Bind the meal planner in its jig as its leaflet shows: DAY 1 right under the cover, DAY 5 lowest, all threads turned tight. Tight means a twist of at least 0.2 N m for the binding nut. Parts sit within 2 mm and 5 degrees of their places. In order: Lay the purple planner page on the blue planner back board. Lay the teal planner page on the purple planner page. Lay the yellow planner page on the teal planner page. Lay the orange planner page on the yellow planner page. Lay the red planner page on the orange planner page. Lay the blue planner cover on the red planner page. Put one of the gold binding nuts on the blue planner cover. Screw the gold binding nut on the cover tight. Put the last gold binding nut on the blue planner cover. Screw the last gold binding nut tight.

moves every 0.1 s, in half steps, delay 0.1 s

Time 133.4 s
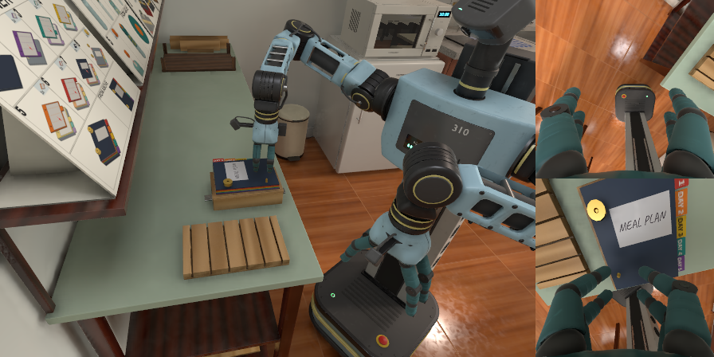C539 R510631432500600500504500600035t519475631i519526631m481525631r481474631e530569505 L562617333499600500434500575112t519566631i519434631m481434631r481566631e634581319

hold
hold
hold
hold
hold
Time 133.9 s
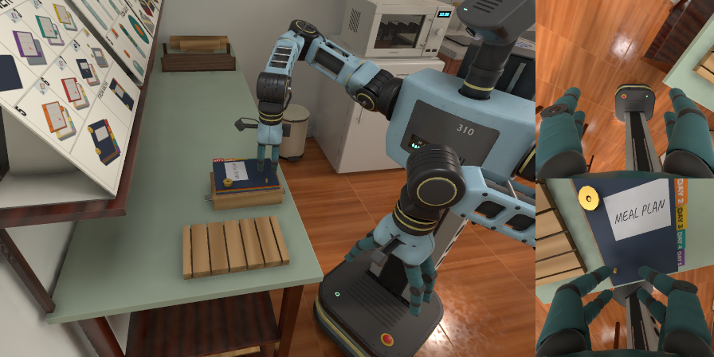C539 R509632432501600500504500600035t519475631i519526631m481525631r481474631e531569505 L561618333500600500434500576112t519566631i519434631m481434631r481566631e635581319

hold
hold
hold
hold
hold
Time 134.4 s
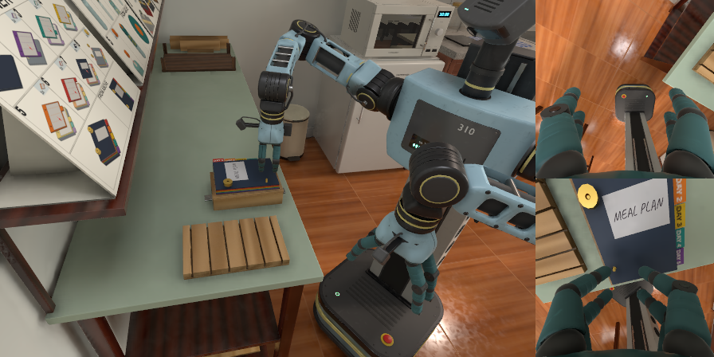C539 R510632432500600500504500600035t519475631i519526631m481525631r481474631e531569505 L562618333500600500435500576112t519566631i519434631m481434631r481566631e635581319

R490496537498472510500t500497499i500502500m500503499r500497500
R477494572497442518500
R469498597495420525500t500498500m500502500r500498500
R469502600492410528500e555720568
R474512593489406527500e573714543
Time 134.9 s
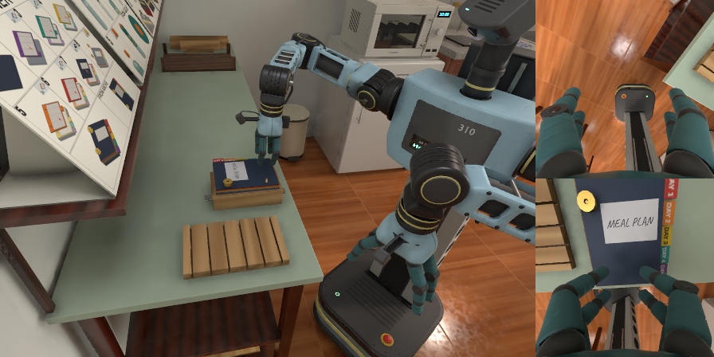C539 R505631443491599495472502596039t519472631i519528631m481528631r481472631e537595518 L562618333500600500435500576112t519566631i519434631m481434631r481566631e635581319

R477518590488406526500e592660535
R479526586487408524500e599608534
R482530581483408523500
R486538573480408520500
R488544563479406515500
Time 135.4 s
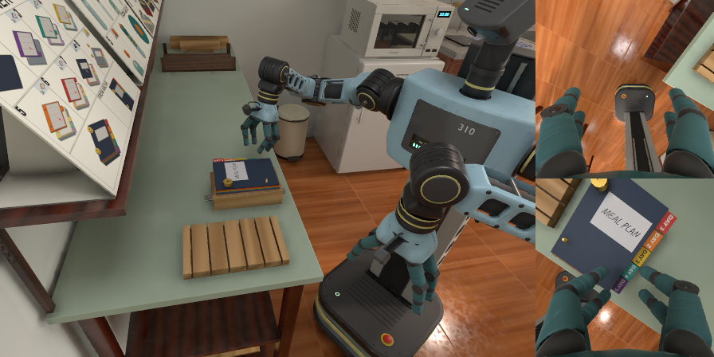C539 R500636460484595472417502556040t519472631i519528631m481528631r481472631e557623524 L562618333500600500435500576112t519566631i519434631m481434631r481566631e635581319

R489554552482408510500
R491562539487412506500
R492568528491426502500
R496568520496444501500
R498548513498468501500
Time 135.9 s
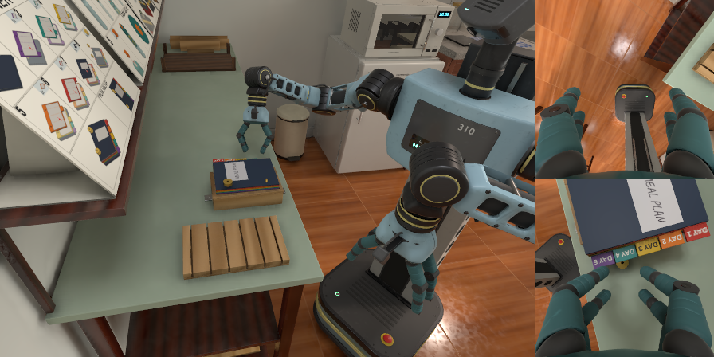C539 R498648469503590456400501495039t519472631i519528631m481528631r481472631e561626524 L562618333500600500435500576112t519566631i519434631m481434631r481566631e635581319

hold
R501506502501496502500
hold
hold
hold
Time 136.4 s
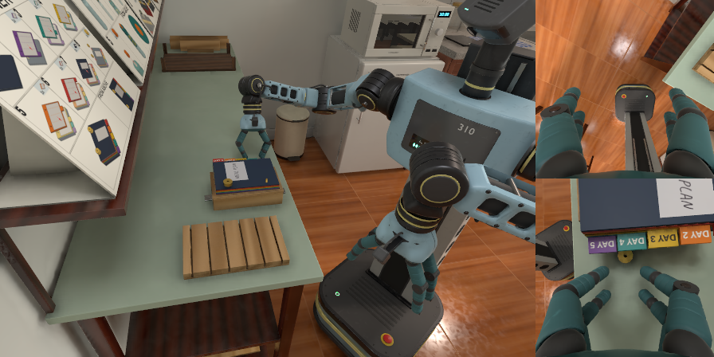C539 R498653470507590457401500485039t519472631i519528631m481528631r481472631e561626524 L562618333500600500435500576112t519566631i519434631m481434631r481566631e635581319

Rt500496501i500504501m500504501r500496501
Rt500479502i500521502m500521502r500479502
Rt500455495i500540497m500545495r500460497
Rt500449487i500554487m500557484r500446487
Rt500457481i500547482m500545482r500454482
Ri500532483m500529483r500468483
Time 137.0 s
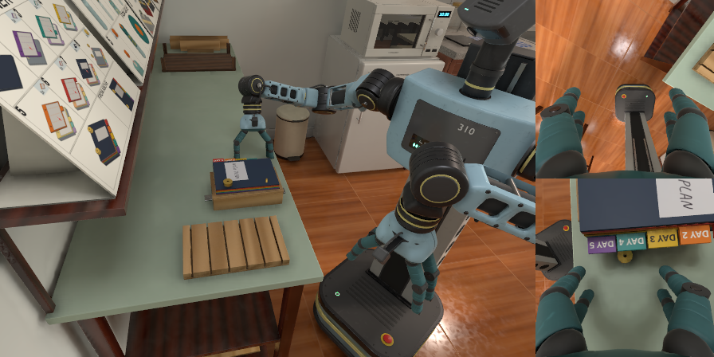C539 R498653470507590457401500485112t519424625i519571628m481574626r481429628e561626524 L562618333500600500435500576112t519566631i519434631m481434631r481566631e635581319

Rt499487491
Ri500507494r500493494
hold
Rt500511509i500496504
Rt500511509i500494505
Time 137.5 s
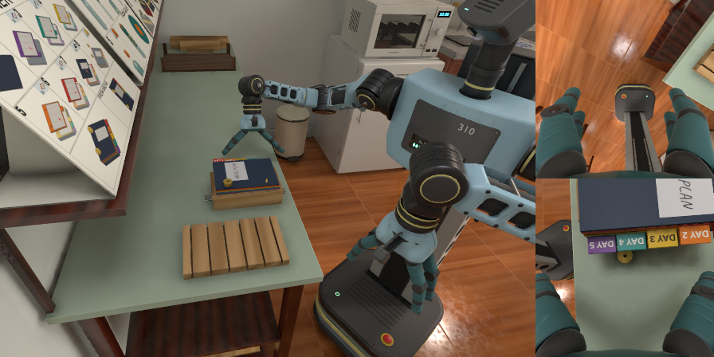C539 R498653470507590457401500485112t518407615i519594614m481594613r481405613e561626524 L562618333500600500435500576112t519566631i519434631m481434631r481566631e635581319

Rt500511509i500494506
Rt500512507i500494505
Rt500512507i500494505
Rt500512507i500493505
Rt500513506i500493505
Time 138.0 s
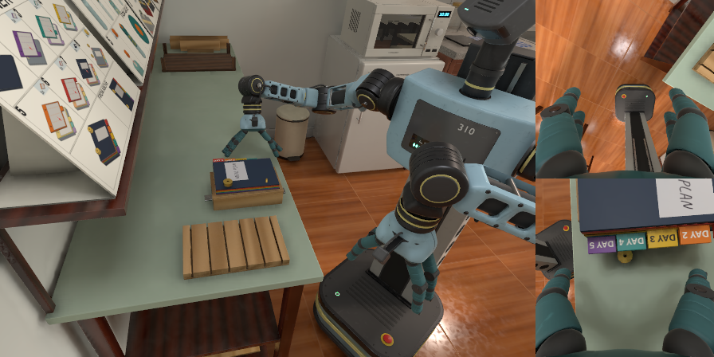C539 R498653470507590457401500485112t518427628i519584622m481594613r481405613e561626524 L562618333500600500435500576112t519566631i519434631m481434631r481566631e635581319

Rt500513505i500493505
Rt500513505i500493505
Rt500512503i500493504
Rt500510502i500493504
Ri500493504
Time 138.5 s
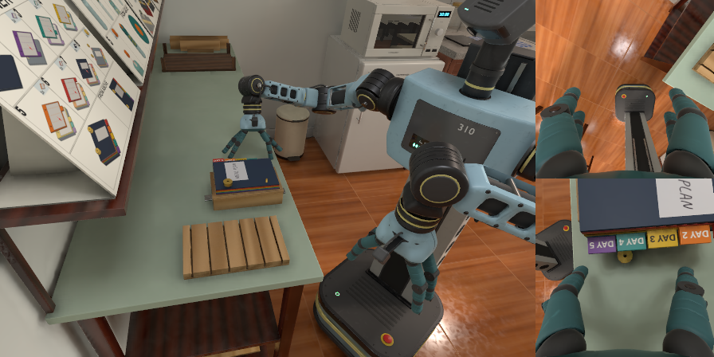C539 R498653470507590457401500485111t518446635i519574629m481594613r481405613e561626524 L562618333500600500435500576112t519566631i519434631m481434631r481566631e635581319

Rt500506501i500493504
Rt500506500i500494503
Rt500497498i500503499
Rt500497498i500503499
Rt500507500
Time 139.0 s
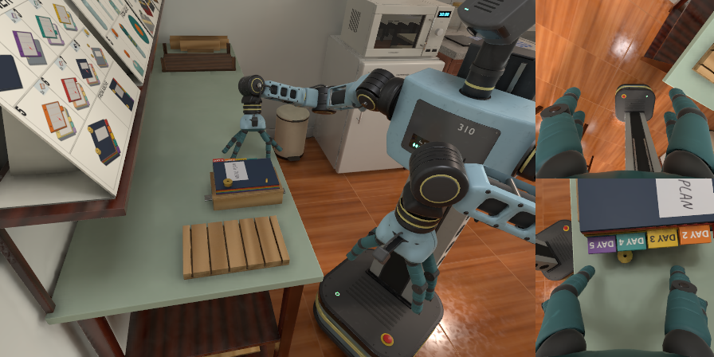C539 R498653470507590457401500485105t518449634i519570631m481594613r481405613e561626524 L562618333500600500435500576112t519566631i519434631m481434631r481566631e635581319

Ri500499500
Rt500510500i500499500
Rt500506500i500498501
Rt500505499i500495502
Rt500505499i500494503
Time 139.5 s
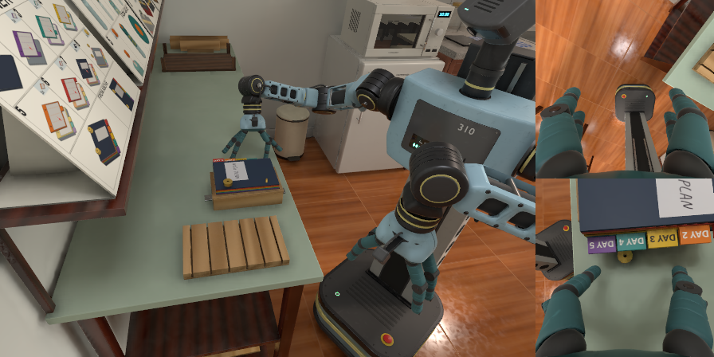C539 R498653470507590457401500485091t518462635i519569631m481594613r481405613e561626524 L562618333500600500435500576112t519566631i519434631m481434631r481566631e635581319

Rt500504499i500496502
Rt500505499i500498501
Rt500504499i500501500
Rt500504498
Rt500504498i500502499
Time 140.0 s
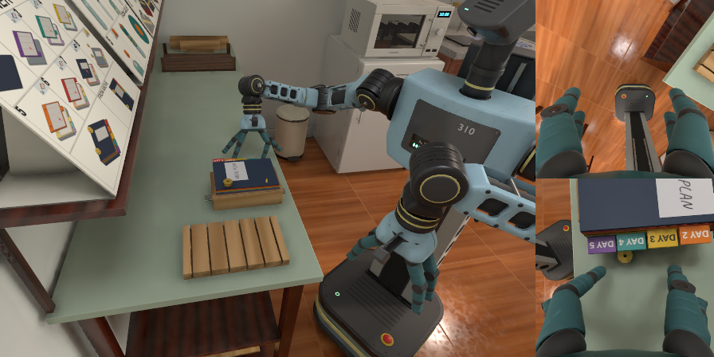C539 R498653470507590457401500485080t518470632i519566633m481594613r481405613e561626524 L562618333500600500435500576112t519566631i519434631m481434631r481566631e635581319

Ri500503499
hold
Ri500503499
Ri500503499
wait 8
R504508492i500499500
R503518485
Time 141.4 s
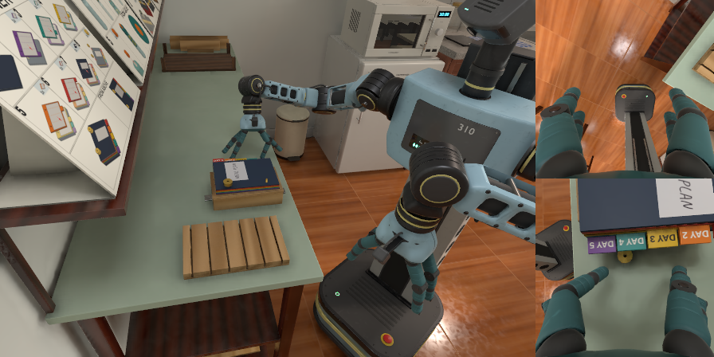C539 R498653470507590457401500485082t518471631i519570631m481594613r481405613e561626524 L562618333500600500435500576112t519566631i519434631m481434631r481566631e635581319

R505528478500498500500i500498501
R505528478i500494502
R504520486i500494503
Ri500496502
Ri500496501
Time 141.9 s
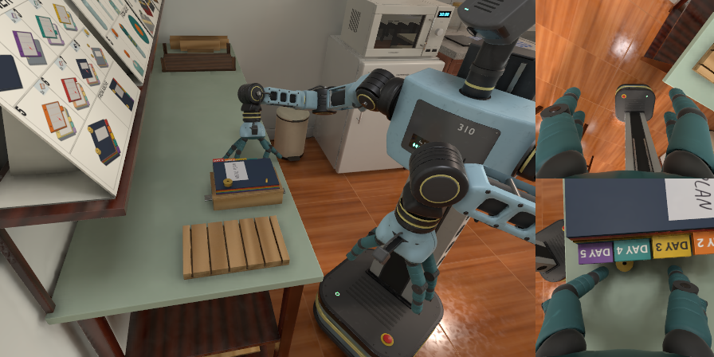C539 R498658467507590457401500484077t518471631i519564634m481594613r481405613e561627523 L562618333500600500435500576112t519566631i519434631m481434631r481566631e635581319

Ri500501499
hold
Ri500498500
Ri500505497
Ri500496501
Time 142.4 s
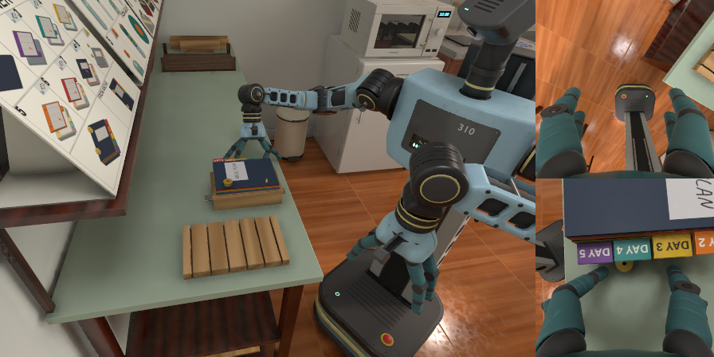C539 R498659467507590457401500485076t518471631i519563633m481594613r481405613e561627523 L562618333500600500435500576112t519566631i519434631m481434631r481566631e635581319

Ri500493502
Ri500490503
Ri500492502
Ri500494501
Ri500495501
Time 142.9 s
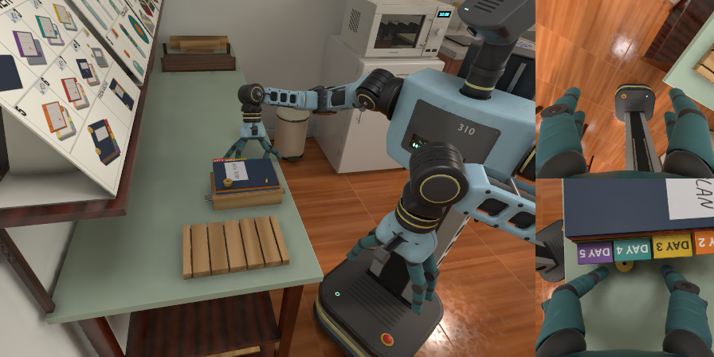C539 R498659467507590457401500485067t518471631i519555635m481594613r481405613e561627523 L562618333500600500435500576112t519566631i519434631m481434631r481566631e635581319

Ri500495501
Ri500495500
hold
Ri500497500
Ri500496500
Ri500496500
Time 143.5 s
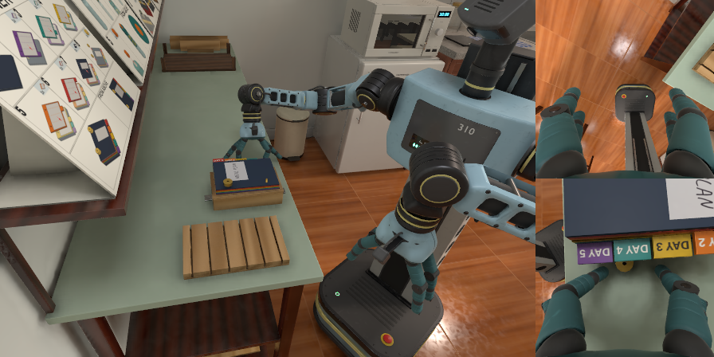C539 R498659467507590457401500485060t518471631i519548636m481594613r481405613e561627523 L562618333500600500435500576112t519566631i519434631m481434631r481566631e635581319

Ri500496500
hold
R503500497i500497500
R503504495
R504506492i500497500
R504506492i500498499
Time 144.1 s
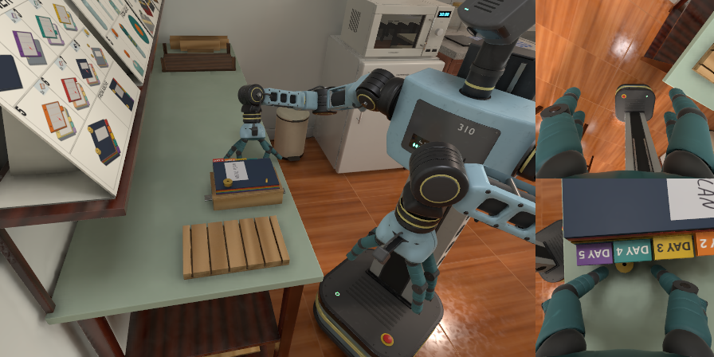C539 R498659466507590457401500485055t518471631i519543636m481594613r481405613e561627523 L562618333500600500435500576112t519566631i519434631m481434631r481566631e635581319

R504506492i500498499
R504506492i500498499
R504508492i500497499
R503506495i500496499
R503506495i500496499
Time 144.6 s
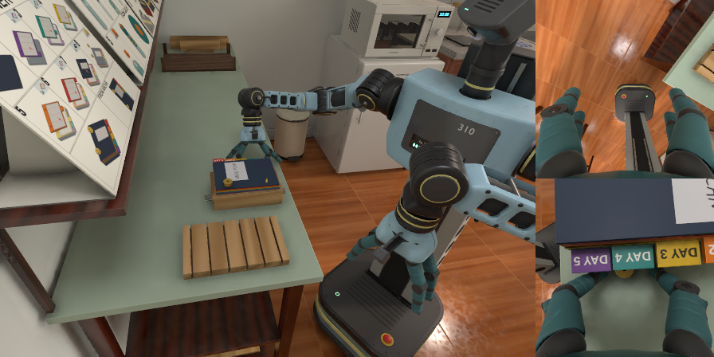C539 R498661464507590457401500485051t518471631i519538634m481594613r481405613e561627523 L562618333500600500435500576112t519566631i519434631m481434631r481566631e635581319

R503506495i500496499
Ri500496499
Ri500495499
Ri500493499
Ri500493499
hold
Ri500495500
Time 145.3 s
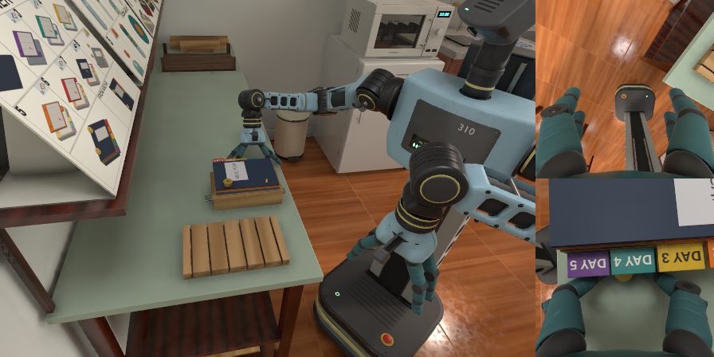C539 R498662464507590456401500485045t518471631i519533632m481594613r481405613e561627523 L562618333500600500435500576112t519566631i519434631m481434631r481566631e635581319

Ri500490499
Ri500490499
hold
Ri500494499
Ri500495499
Ri500494499
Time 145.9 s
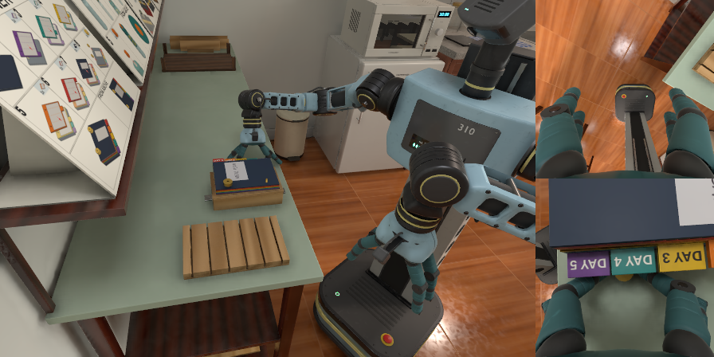C539 R498662464507590456401500485037t518471631i519524631m481594613r481405613e561627523 L562618333500600500435500576112t519566631i519434631m481434631r481566631e635581319

Ri500494499
Ri500494499
Ri500495499
Rt501500500i500496499
hold
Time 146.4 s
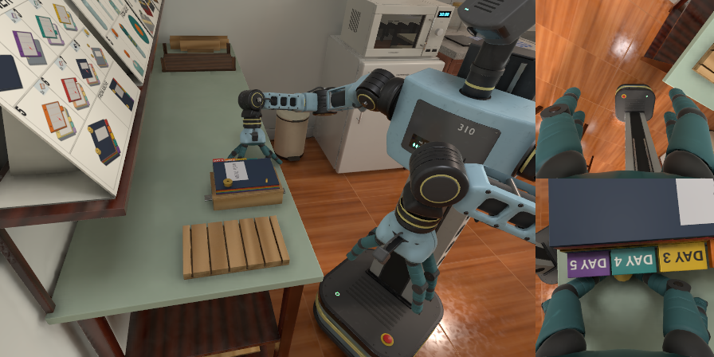C539 R498662464507590457401500485029t518472631i519517630m481594613r481405613e561627523 L562618333500600500435500576112t519566631i519434631m481434631r481566631e635581319

hold
Rt500503500
Rt499507502
hold
hold
hold
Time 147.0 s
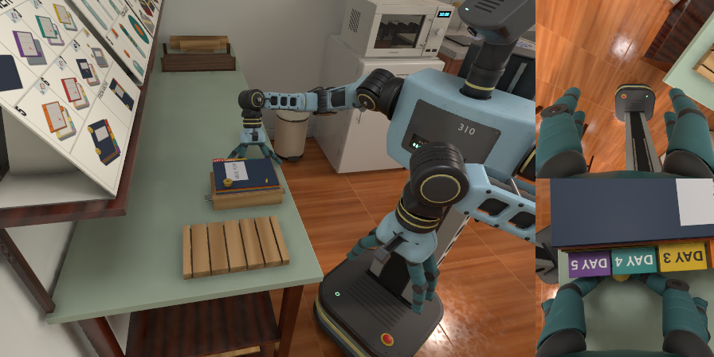C539 R498662464507590456401500484024t519476633i519516630m481594613r481405613e561627523 L562618333500600500435500576112t519566631i519434631m481434631r481566631e635581319

R500502500501500502500i500497499
Ri500496499
Ri500494498
hold
Ri500494498
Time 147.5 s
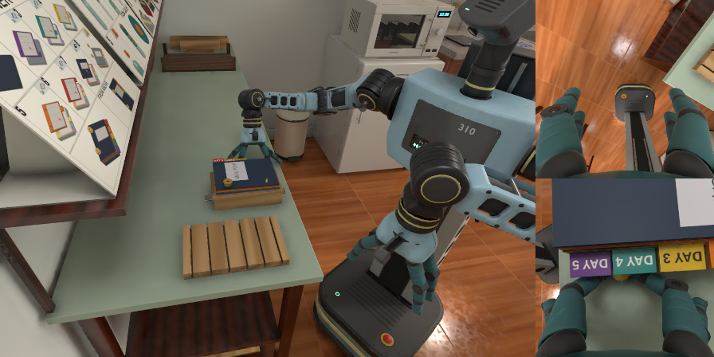C539 R498662464507590457401500484022t519476633i519514629m481594613r481405613e561627523 L562618333500600500435500576112t519566631i519434631m481434631r481566631e635581319

hold
Ri500494498
hold
Ri500494498
R501502502
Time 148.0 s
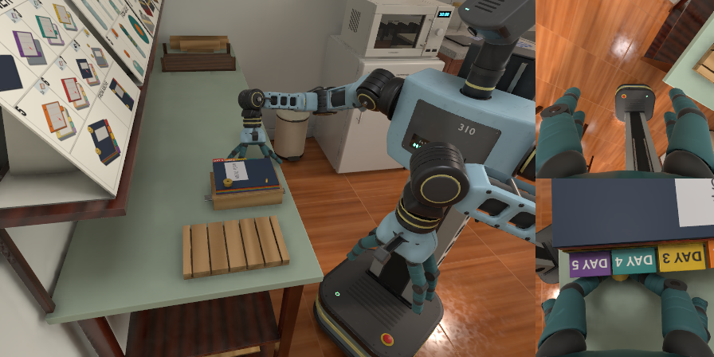C539 R498662464507590457401500484021t519475634i519512629m481594613r481405613e561627523 L562618333500600500435500576112t519566631i519434631m481434631r481566631e635581319

R499500508
R499500517
R496500527
R496500532t500503500i501494498
R496500535i501494498
R496502535i501495498
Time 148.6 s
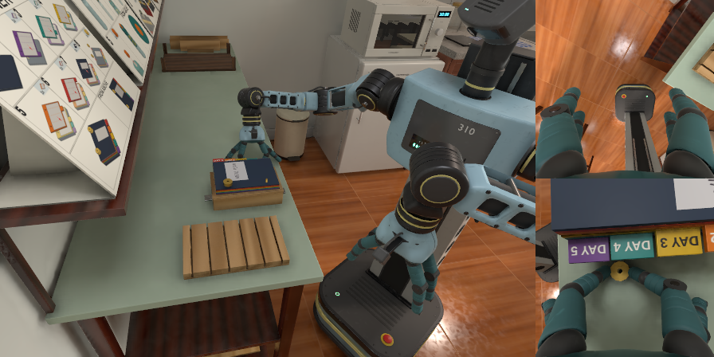C539 R497661468507590457401500484021t519475634i519512629m481594613r481405613e562627523 L562618333500600500435500576112t519566631i519434631m481434631r481566631e635581319

R494502536i501495498
R496502529i501496498
Rt499503499i501496498
R499502508i501496498
Ri501495498
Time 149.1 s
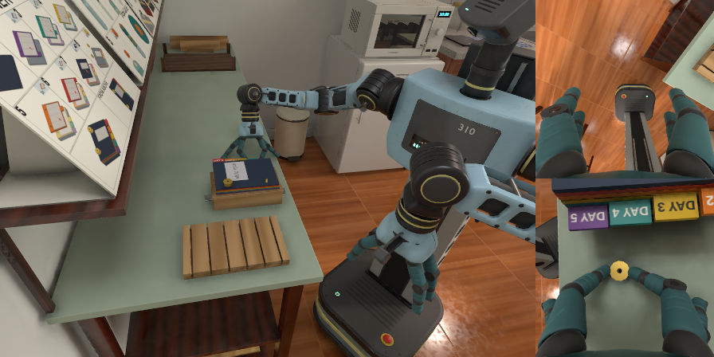C539 R496661474507590456401500484021t519475634i519512629m481594613r481405613e563627524 L562618333500600500435500576112t519566631i519434631m481434631r481566631e635581319

Ri501495499
Ri502495499
Rt500491500i500504499
Rt500489499i500504499
R503500500t500489499i500504499
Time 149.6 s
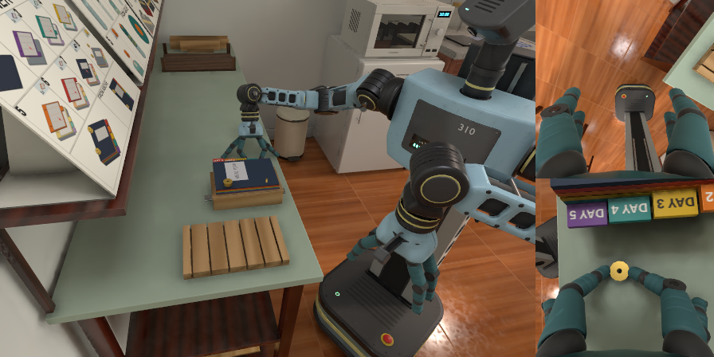C539 R496662474507590457401500485025t519472633i519513629m481594613r481405613e563627524 L562618333500600500435500576112t519566631i519434631m481434631r481566631e635581319

Rt500489499i500504499
Rt500489499i500505500
Rt500496500i500506500
Rt500506500i500506502
Rt500511500i500503502
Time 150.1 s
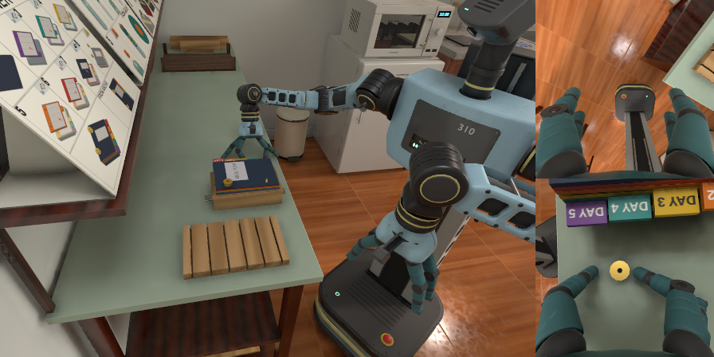C539 R496662474507590457401500484046t519458632i519520628m481594613r481405613e563627524 L562618333500600500435500576112t519566631i519434631m481434631r481566631e635581319

Rt499510499i500501502
hold
Ri500500501
Rt500501500
Rt500501500
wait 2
R503482500t500502500i500506501m500487509r500513509
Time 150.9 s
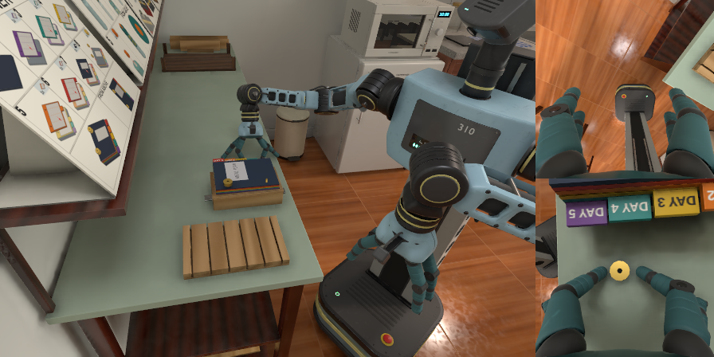C539 R496662474507590457401500484036t518470631i519522631m481594613r481405613e563627524 L562618333500600500435500576112t519566631i519434631m481434631r481566631e635581319

R501464502
R503454500496502501500i500505500m500487508
R506456498492504499500m500489507r500509505
R510464494486508499500m500490506r500509505
R512470492482510497500m500487508r500508505
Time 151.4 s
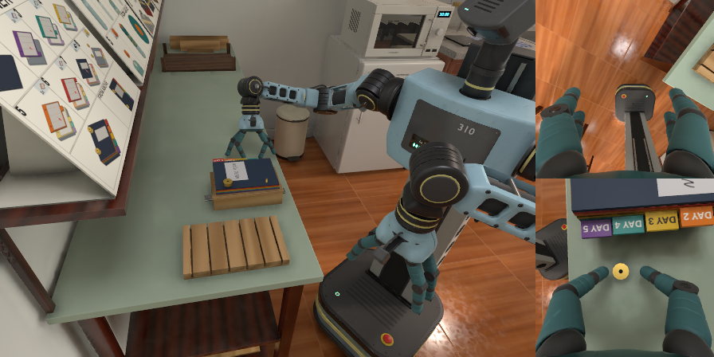C539 R496654474506588453401500487040t518472631i519528631m481577625r481421624e563627524 L562618333500600500435500576112t519566631i519434631m481434631r481566631e635581319

R511476491479514497500m500487506r500514507
R509482492476514497500m500488504r500513506
R508490494475514498500m500489502r500512504
R508494494473514499500m500486501r500509502
R508496494473514499500m500487500r500514500
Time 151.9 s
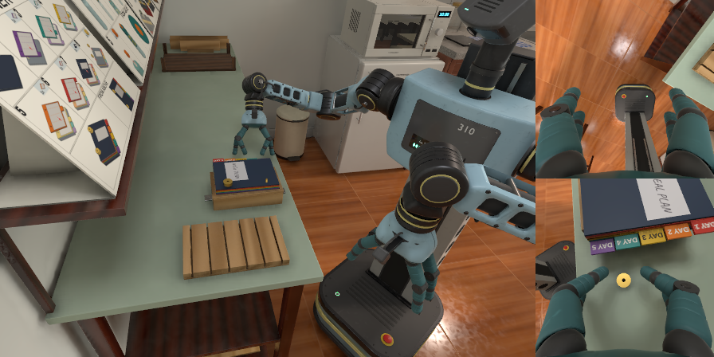C539 R498651472502579438400500497040t518472631i519528631m481559631r481438631e568632522 L562618333500600500435500576112t519566631i519434631m481434631r481566631e635581319

R506498495474514501500m500488500r500512500
R506500495474514501500m500489500r500512500
R505500493477512501500m500488500r500512500
R505500496483510501500m500488500r500512500
R503498497m500488500r500512500
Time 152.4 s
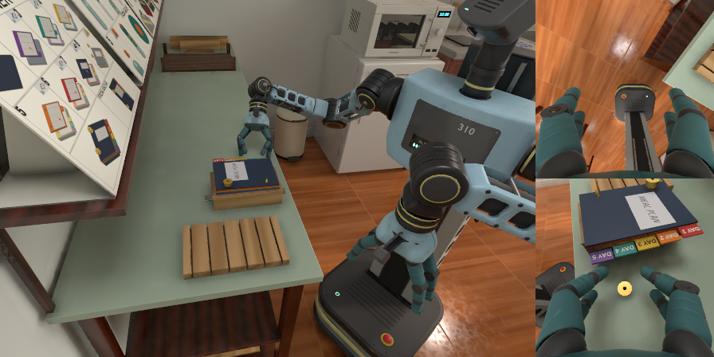C539 R498650470495567426400500507040t518472631i519528631m481541631r481456631e573637519 L562618333500600500435500576112t519566631i519434631m481434631r481566631e635581319

Rm500488500r500512500
Rm500495500r500512500
Rm500495500r500505500
Rm500496500r500505500
R503504497t500503499i500496499m500496499r500503499
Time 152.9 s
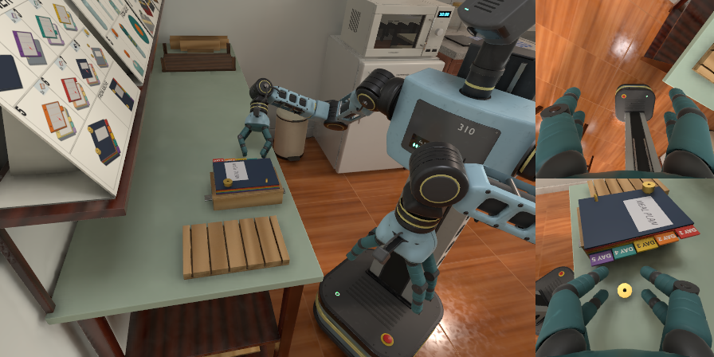C539 R498650470494566425400500508040t518472631i519528631m481530631r481468631e574638519 L562618333500600500435500576112t519566631i519434631m481434631r481566631e635581319

R500514494498502501500t500501500i500500501m500498500r500504500
R501522492497502500500i500501500m500499500
R499524490497502500500t500499500
R501524489497502500500i500501500
R502522487
